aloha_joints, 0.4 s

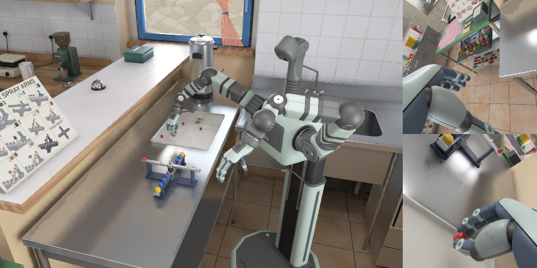R joints 132 49 -52 74 -65 -29 -59, 388 -553 66, 0 0 -100, 82 57 0, 9, tips 13 26 104, 20 47 105, 6 48 105, -9 34 53. L joints 167 39 38 103 60 -24 -34, 494 266 355, 0 0 -100, -100 0 0, 81, tips 13 10 103, 18 -89 104, 3 -89 105, -11 -90 102. Torso joints 730. Base. Camera 975 1039 1005, -38 -79 -49, -90 43 0
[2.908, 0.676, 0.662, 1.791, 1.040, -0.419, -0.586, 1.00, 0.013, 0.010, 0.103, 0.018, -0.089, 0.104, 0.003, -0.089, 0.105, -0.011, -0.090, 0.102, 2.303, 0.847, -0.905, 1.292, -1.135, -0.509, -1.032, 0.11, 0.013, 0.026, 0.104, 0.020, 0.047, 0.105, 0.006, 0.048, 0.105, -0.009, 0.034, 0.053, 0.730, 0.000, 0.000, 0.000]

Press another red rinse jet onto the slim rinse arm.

[2.909, 0.676, 0.663, 1.792, 1.040, -0.419, -0.585, 1.00, 0.013, 0.010, 0.103, 0.018, -0.089, 0.104, 0.003, -0.089, 0.105, -0.011, -0.090, 0.102, 2.367, 0.597, -0.872, 1.470, -1.084, -0.439, -0.932, 0.00, 0.013, 0.034, 0.102, 0.019, 0.042, 0.103, 0.005, 0.044, 0.103, -0.009, 0.034, 0.051, 0.730, 0.000, 0.000, 0.000]
